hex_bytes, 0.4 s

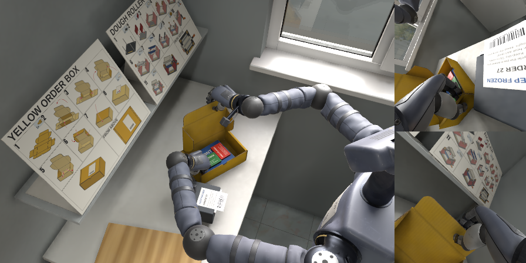R 58 1030 1016, -25 88 40, -62 -46 63, 6, tips 15 34 124, 21 57 126, 4 54 126, -13 55 122, -27 60 110. L 2 1226 845, -15 94 30, -90 -1 -44, 7, tips 15 -33 125, 21 -56 126, 4 -54 126, -13 -54 122, -28 -54 110. Base. Camera 1286, 0 76 65, 100 0 0

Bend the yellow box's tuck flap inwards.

8037E77FA7CC7F8801FF480E89F7C67FC7A37DC8067CE7E77FF7AF7F57FE7928018357FB880800800800FFF8326757447E78E779F80C8557CF8098417E880080C800800800800
